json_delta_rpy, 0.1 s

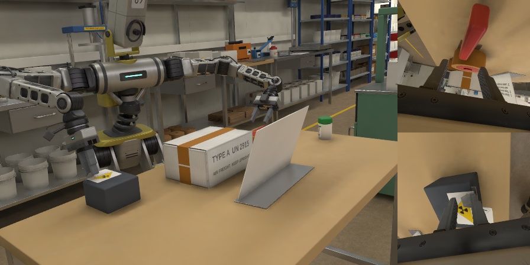R 485 -336 99, 30 7 -95, -92 -22 -31, 24. L 329 475 84, 22 -73 -64, 96 29 0, 56. Base. Camera 1532 -648 455, -81 54 -24, 57 82 -7

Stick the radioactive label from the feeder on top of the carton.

{"right": {"position": {"x": -5.2, "y": -1.3, "z": -2.2}}}
